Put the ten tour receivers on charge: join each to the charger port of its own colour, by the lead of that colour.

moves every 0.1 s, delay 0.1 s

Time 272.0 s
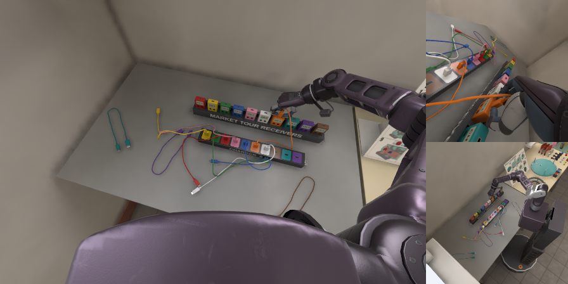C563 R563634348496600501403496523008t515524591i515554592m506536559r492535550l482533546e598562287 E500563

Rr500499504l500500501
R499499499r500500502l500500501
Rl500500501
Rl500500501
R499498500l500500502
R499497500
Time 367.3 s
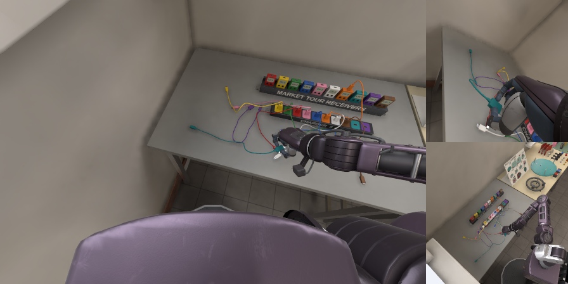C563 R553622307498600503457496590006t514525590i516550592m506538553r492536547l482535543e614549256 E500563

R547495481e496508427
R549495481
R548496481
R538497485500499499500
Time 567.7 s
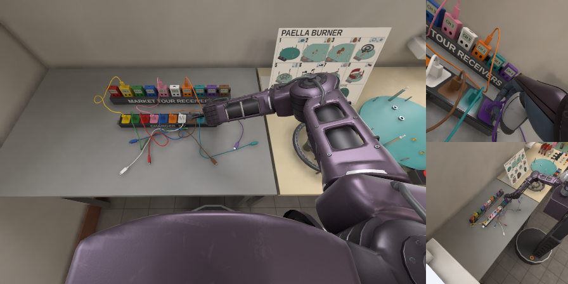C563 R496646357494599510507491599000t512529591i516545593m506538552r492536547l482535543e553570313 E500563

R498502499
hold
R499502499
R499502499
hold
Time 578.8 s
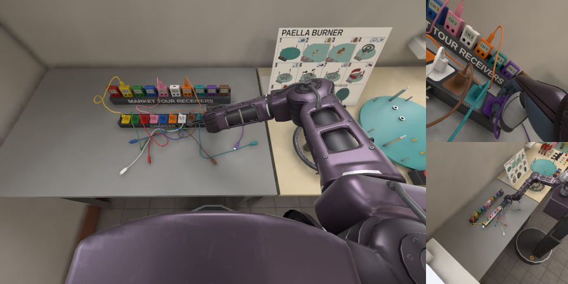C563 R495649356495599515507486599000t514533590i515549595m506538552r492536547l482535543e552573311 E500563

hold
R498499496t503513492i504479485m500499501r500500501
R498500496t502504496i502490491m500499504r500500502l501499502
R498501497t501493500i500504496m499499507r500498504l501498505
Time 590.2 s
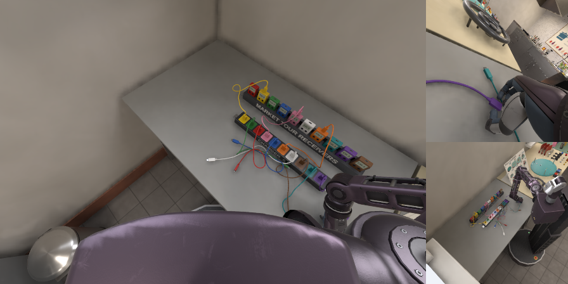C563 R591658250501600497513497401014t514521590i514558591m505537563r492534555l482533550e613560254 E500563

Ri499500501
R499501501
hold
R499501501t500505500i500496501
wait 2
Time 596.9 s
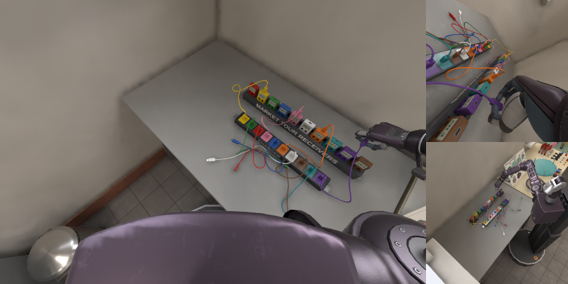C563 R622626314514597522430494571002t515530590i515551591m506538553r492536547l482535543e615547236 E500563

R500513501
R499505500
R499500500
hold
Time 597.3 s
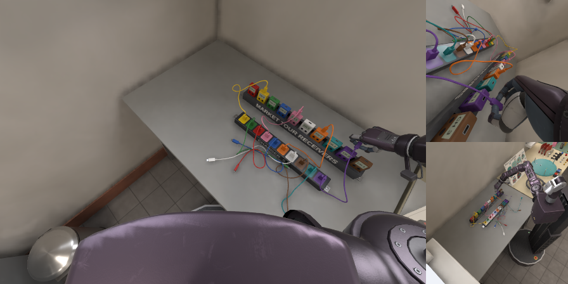C563 R623631314515596522430494571002t515530590i515551591m506538553r492536547l482535543e615550241 E500563

hold
hold
hold
R498499499
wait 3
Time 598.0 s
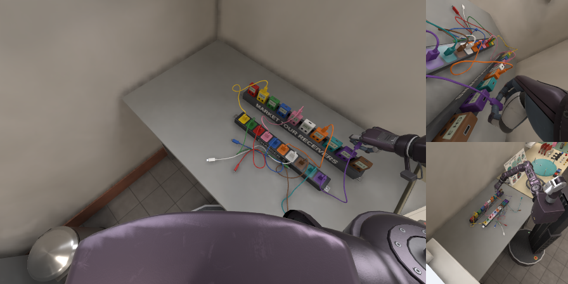C563 R622631314515596522430495571002t515530590i515551591m506538553r492536547l482535543e615549241 E500563

R498503500
R497507500t500506497i501494497
R498507500t500505498i501495498
R498506501t500504498
R499505501i501496498
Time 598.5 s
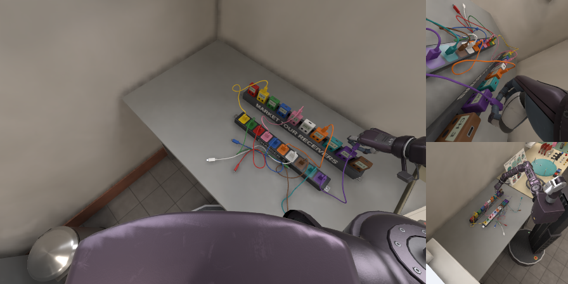C563 R622633314515596522430494571002t515530590i515551592m506538553r492536547l482535543e615550242 E500563

R500505501
R499505500m500500501r500500501l500500501
R498506499t500503499
R497505498t501503499
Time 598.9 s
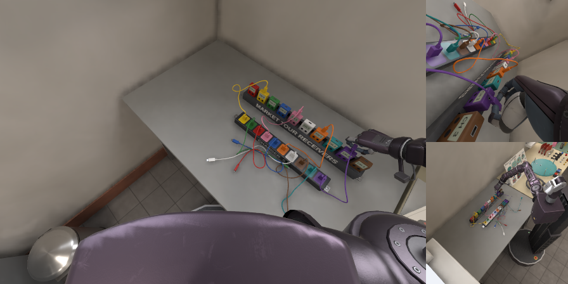C563 R622636314515596522430494571002t514530590i515551591m506538553r492536548l482535543e615551243 E500563

R496504498i500497499m500500501r500499501
Rl501499501
R497502498m500500501
R497502499
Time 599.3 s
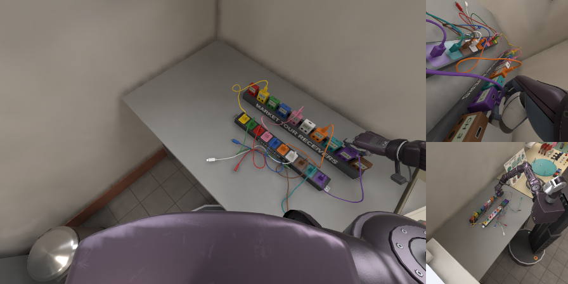C563 R621637313515596522430495571002t514529590i515551591m506537554r492535549l482534544e615552243 E500563

R497502498
R497501498
R497501497
hold
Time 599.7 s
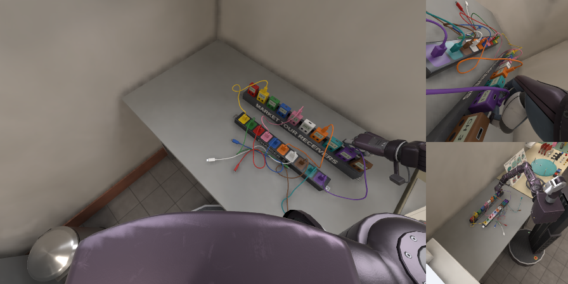C563 R621638313515596522430495571002t514529590i515551591m506538555r492535549l482534545e615552243 E500563

hold
hold
hold
hold
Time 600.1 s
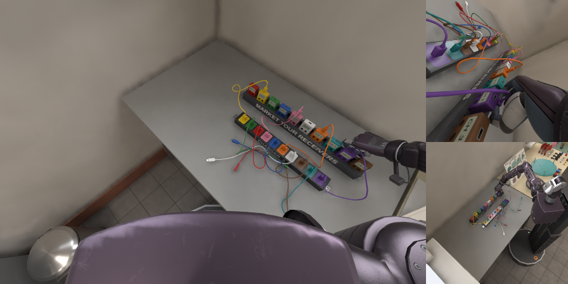C563 R621638313515596522430495571002t514530590i515551592m506538555r492535549l482534545e615552242 E500563

hold
R501491502498499502500t503504498i501496498m500500501
R503481504495499506500t503507497i501493497
R499474501487500513500t502508496i501492496m500500499r500501499l500501499
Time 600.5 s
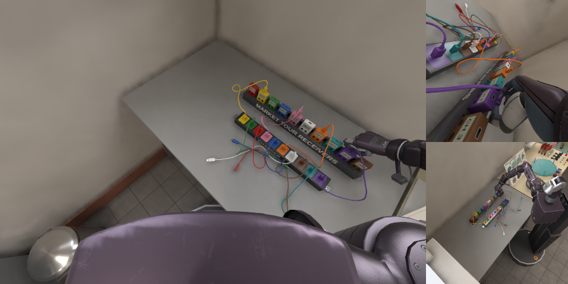C563 R621636314513597520429495571002t515529590i515551591m506537555r492535549l482534545e615552243 E500563

R493475493479501520500t501506498i501495498m500500498
R484485485475500525500i501494497r500501498
R479497480476500524500t500507497m500500498l500500499
R483509484484500517500t500508496i501493496
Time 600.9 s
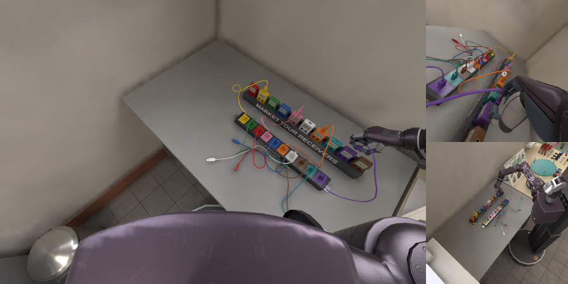C563 R616629308482598490431495572002t516530590i515551591m506538553r492536547l482535543e615552249 E500563

R490515492492500508500t501508496
R498513499
R502507503501500498500
R504500505506500494500
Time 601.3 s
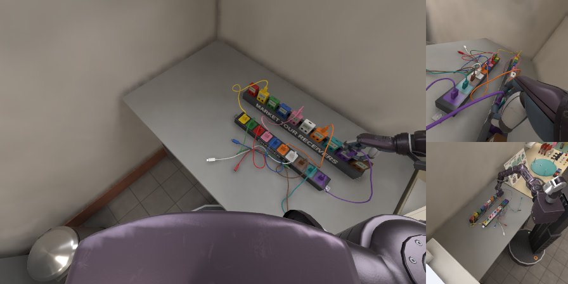C563 R614633306475595483432495573002t516530590i515551591m506538553r492536547l482535543e614554253 E500563

R504497506510500490500
R505496505513500487500
R505497505514500486500
R504497505513500486500
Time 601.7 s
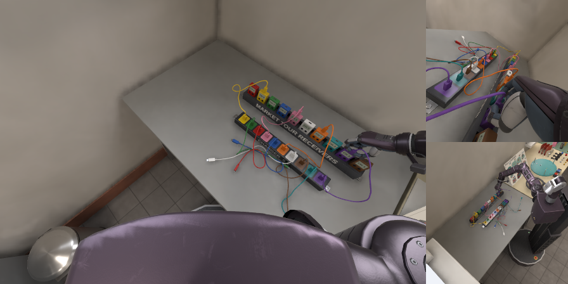C563 R616633309488599496431495572002t516530590i515551591m506538553r492536547l482535543e614553249 E500563

R502498504511500489500
R501499502507500493500
hold
R498498499
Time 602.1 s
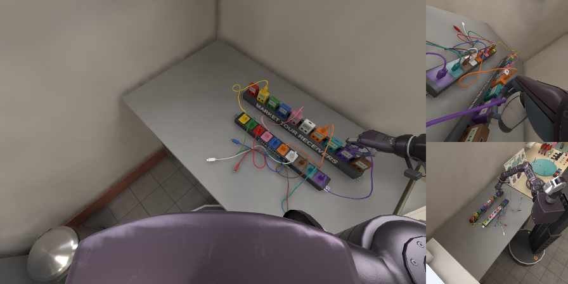C563 R618633310501600509430495571002t517530590i515551591m506538553r492536547l482535543e615551243 E500563

R497496498
R497493499499500501500
R498491500498500503500
R498493500
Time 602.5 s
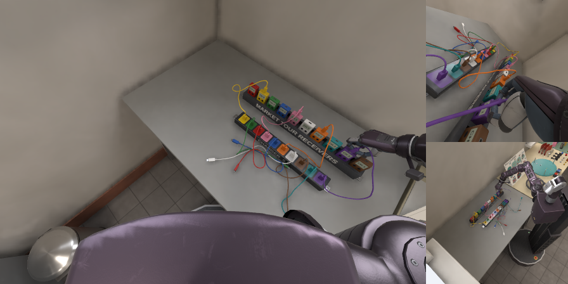C563 R617631310500600508430494571002t517530590i515551591m506538553r492536547l482535543e615551241 E500563

R499496500498500501500
hold
hold
hold
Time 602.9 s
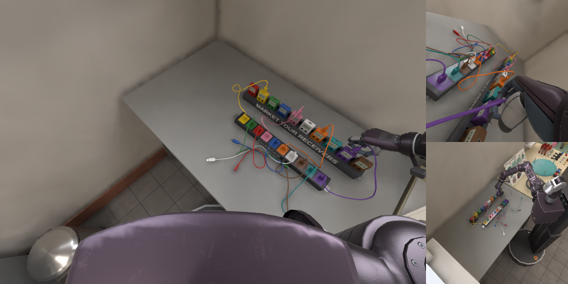C563 R617630310499600506430495572002t517530590i515551591m506538553r492536547l482535543e615551241 E500563

hold
R502495503499500501500t499510495i502491496
R504491506498500502500t500516490i503485491m500500501
R504492506498500502500t501519488i504483489
Ri503482489
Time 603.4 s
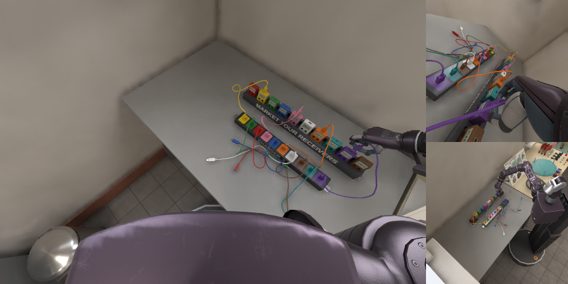C563 R618628311497600505430495572002t516530590i516551591m506538553r492536547l482535543e615551243 E500563

R499499500
Rt502520487i504482488m500500499
hold
hold
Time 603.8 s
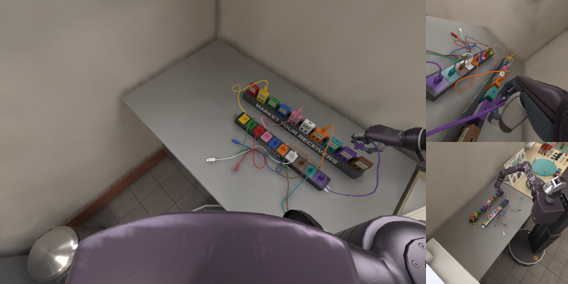C563 R619627311496600504430495572002t516530591i515551592m506538553r492536547l482535543e615551243 E500563

hold
hold
hold
R499504500501498498500
R498508500503496497500
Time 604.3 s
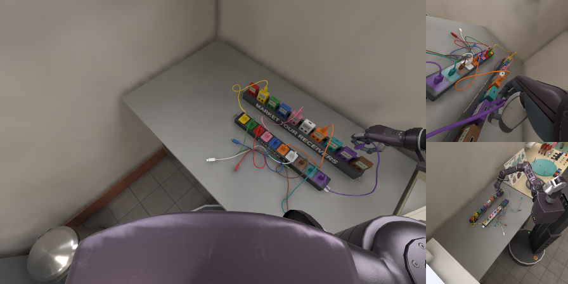C563 R619627311497600504430495572002t516530591i515551592m506537552r492536547l482535543e615551243 E500563

R498509501
R499506501
R499504500
R499502500
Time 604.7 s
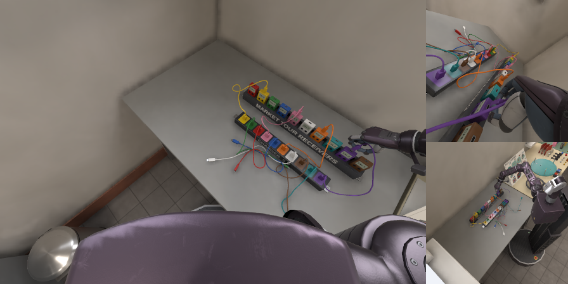C563 R619631311499600507428495569002t516530591i515551592m506537552r492536547l482535543e615552245 E500563

R498502500
R499502500500499500500
R499501501500498500500
R499501501500497499500
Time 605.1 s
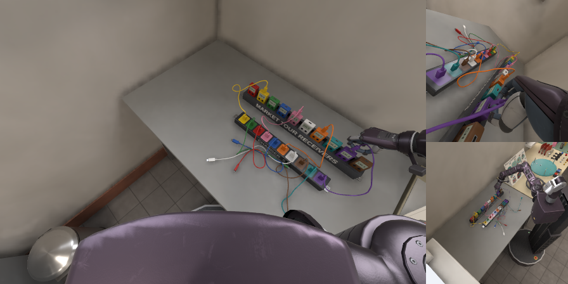C563 R619632312499600507428495569002t516530591i515551592m506537552r492536547l482535543e615552245 E500563

R499501501500499499500
R498501500500502500500
R497501499500504500500
R497501497500504500500
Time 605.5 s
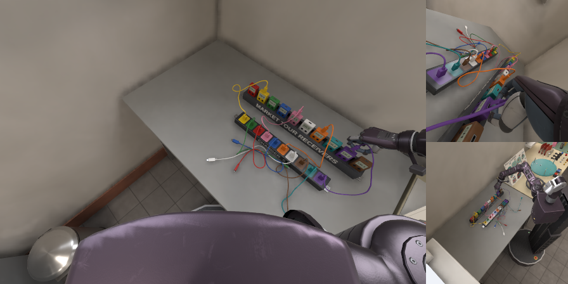C563 R619632312499600507427495568002t516530591i515551591m506537552r492536547l482535543e615552246 E500563

R499501498499501500500
R501501499499498500500
R501501501500496500500
R500501502500496500500
